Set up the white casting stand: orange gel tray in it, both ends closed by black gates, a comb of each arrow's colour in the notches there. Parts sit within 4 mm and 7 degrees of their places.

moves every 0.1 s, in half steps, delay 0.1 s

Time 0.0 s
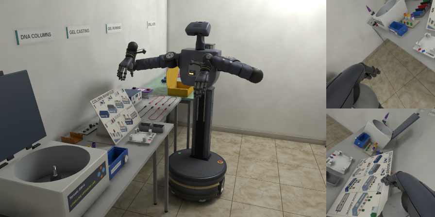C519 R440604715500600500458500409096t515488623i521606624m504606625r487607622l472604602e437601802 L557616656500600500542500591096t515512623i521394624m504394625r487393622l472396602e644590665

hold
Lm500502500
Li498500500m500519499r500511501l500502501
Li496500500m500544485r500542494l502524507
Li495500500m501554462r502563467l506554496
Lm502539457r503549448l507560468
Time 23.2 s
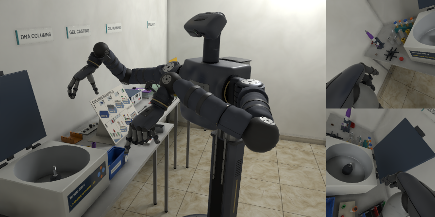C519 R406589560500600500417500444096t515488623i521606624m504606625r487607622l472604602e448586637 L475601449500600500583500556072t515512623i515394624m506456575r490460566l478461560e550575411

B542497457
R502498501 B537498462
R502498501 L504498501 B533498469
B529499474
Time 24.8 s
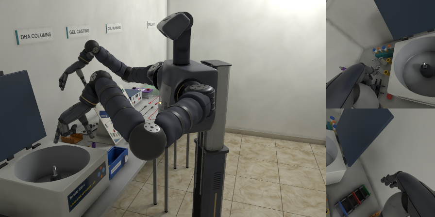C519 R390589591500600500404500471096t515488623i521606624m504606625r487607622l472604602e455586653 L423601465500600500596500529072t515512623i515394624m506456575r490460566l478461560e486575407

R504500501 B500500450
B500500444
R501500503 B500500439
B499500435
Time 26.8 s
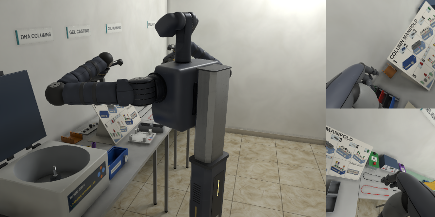C519 R518589687500600500431500572096t515488623i521606624m504606625r487607622l472604602e603586656 L420601601500600500569500428072t515512623i515394624m506456575r490460566l478461560e396575519

B499499442
B499499448
B499499454
L499500497 B499499461
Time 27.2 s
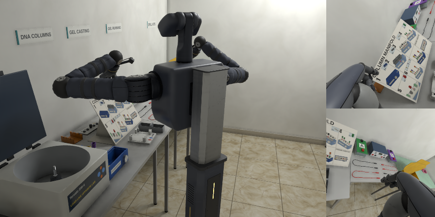C519 R544589688500600500444500583096t515488623i521606624m504606625r487607622l472604602e621586643 L433601619500600500556500417072t515512623i515394624m506456575r490460566l478461560e395575541

B499499467
R496498499 B499499474
B499499481
R498500499 L498500499 B500499488
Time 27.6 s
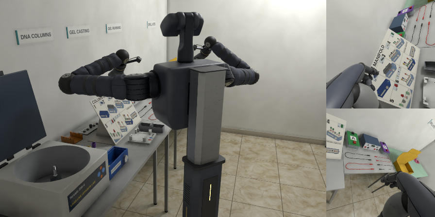C519 R557589686500600500452500588096t515488623i521606624m504606625r487607622l472604602e630586635 L441601627500600500548500412072t515512623i515394624m506456575r490460566l478461560e396575552

R498500499
L498500499
hold
hold
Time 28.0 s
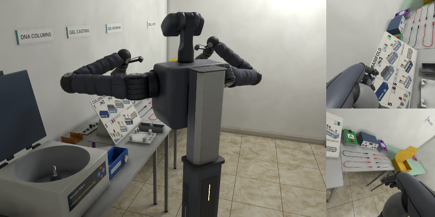C519 R559589685500600500454500589096t515488623i521606624m504606625r487607622l472604602e630586635 L442601629500600500546500411072t515512623i515394624m506456575r490460566l478461560e396575553

hold
hold
hold
hold
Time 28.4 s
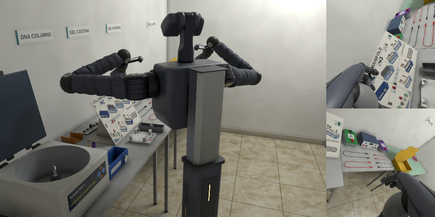C519 R559589685500600500454500589096t515488623i521606624m504606625r487607622l472604602e630586635 L442601628500600500546500411072t515512623i515394624m506456575r490460566l478461560e396575553

hold
L490504486499504502500t500497501i500503501 B500500500
L477510469499510502500t500485504i500515504m500500498r500500498l501500498
L454530443499518504500t500496501i500504501m500500499r499500500l501500500
L434550422498524506500t500501499i500498499m500500501
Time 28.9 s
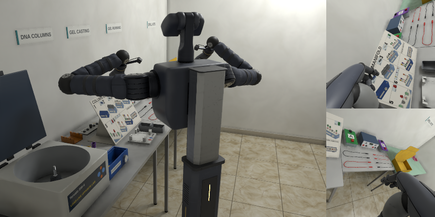C519 R559589685500600500454500589096t515488623i521606624m504606625r487607622l472604602e630586635 L439602624499600500542500409060t515504625i515403626m506456573r490460565l479461559e393577543

L420568414497528508500m500500501r500500501
L413576416497530508500t500503499
L405580426497530508500i500499500
L398580440497530508500
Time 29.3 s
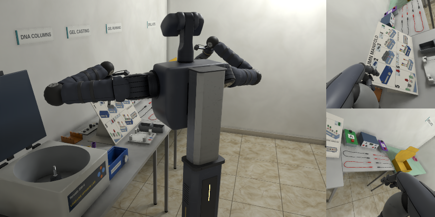C519 R559589685500600500454500589096t515488623i521606624m504606625r487607622l472604602e630586635 L420618606493600498521500402066t515508624i515398625m506456574r490460566l479461560e393578508

L388580462499532508500
L382580486501532509500
L383582514501530509500
L389582539500530511500
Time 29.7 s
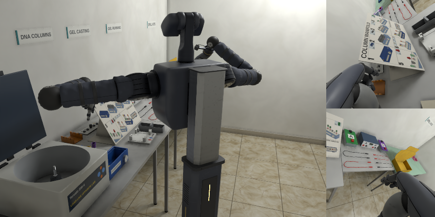C519 R559589685500600500454500589096t515488623i521606624m504606625r487607622l472604602e630586635 L396635600487599500499500400067t515509624i515398625m506456574r490460566l479461560e395577498

L397580563502532511500e482538574
L408580580503532510500e485548596
L419576590503530510500
L433578593503530510500
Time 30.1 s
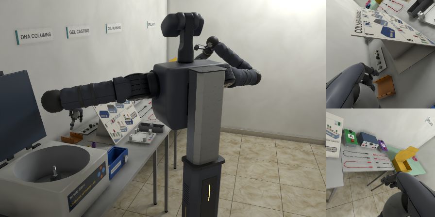C519 R559589685500600500454500589096t515488623i521606624m504606625r487607622l472604602e630586635 L374653614481598505476500403067t515509624i515398625m506456574r490460566l479461560e393587517

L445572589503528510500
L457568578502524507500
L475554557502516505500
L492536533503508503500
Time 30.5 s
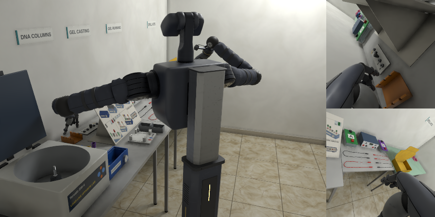C519 R559589685500600500454500589096t515488623i521606624m504606625r487607622l472604602e630586635 L361669631478597510459500409067t515509624i515398625m506456574r490460566l479461560e398600541

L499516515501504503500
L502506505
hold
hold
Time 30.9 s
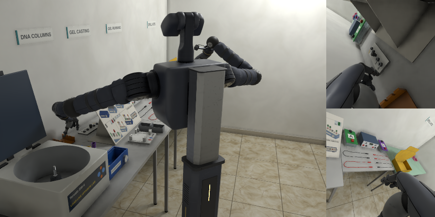C519 R559589685500600500454500589096t515488623i521606624m504606625r487607622l472604602e630586635 L361672634476597511457500410067t515509624i515398625m506456574r490460566l479461560e399602545

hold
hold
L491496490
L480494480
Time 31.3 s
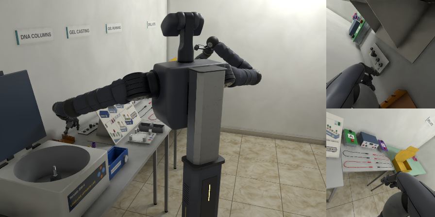C519 R559589685500600500454500589096t515488623i521606624m504606625r487607622l472604602e630586635 L361672634476597511456500410067t515509624i515398625m506456574r490460566l479461560e399602544

L467496467
L459498460
L464500464
L478500477
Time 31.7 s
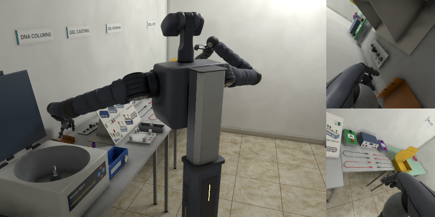C519 R559589685500600500454500589096t515488623i521606624m504606625r487607622l472604602e630586635 L353671626476597511457500410067t515509624i515398625m506456574r490460566l479461560e398601542

L491502490
hold
L502502501
hold
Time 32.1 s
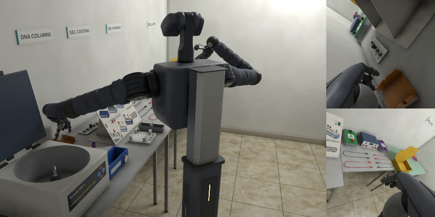C519 R559589685500600500454500589096t515488623i521606624m504606625r487607622l472604602e630586635 L351672625477597511457500410067t515509624i515398625m506456574r490460566l479461560e399602542

hold
L500500500
L500502500t500493501i500506501
L500514500i500507501
L500526500t500494500i500506500
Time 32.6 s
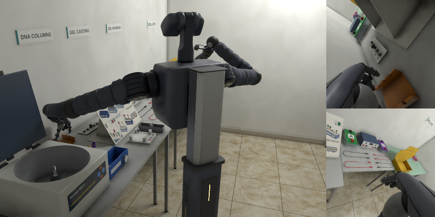C519 R559589685500600500454500589096t515488623i521606624m504606625r487607622l472604602e630586635 L351673624476597511457500410059t515503625i515403626m506456574r490460566l479461560e399602543

L500534500t500496500i500504500
L501534503t500496500i500504500
L502526501t500495500i500504500
L500514500t499500500i500501500
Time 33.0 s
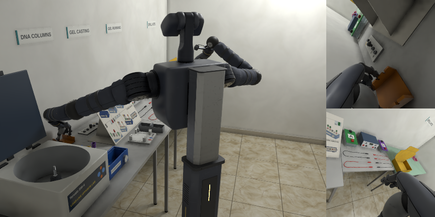C519 R559589685500600500454500589096t515488623i521606624m504606625r487607622l472604602e630586635 L352680625477597511457500410053t515500624i515407625m506456574r490460566l479461560e402605547

L498506499t500494501i500505501m500500499r500500499l500500499
L500502500t501487501i501513501m500500497r500500497l500500497
Lt502481500i501518500
Lt501482500m500500497r500500497l501500497
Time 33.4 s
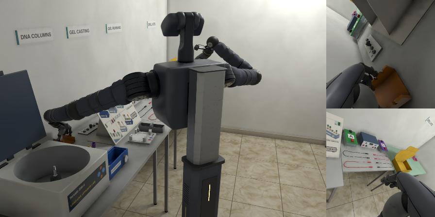C519 R559589685500600500454500589096t515488623i521606624m504606625r487607622l472604602e630586635 L352680625476597511457500410051t515498625i515409626m506456572r490460564l479461557e402606548

Lt501481500i501517500m500500497r500500497l501499497
Lt501482500m500500497r500500497
L503488497m500500497r500500497l500500498
L509474493m500500497r500500497l500500498e481482459
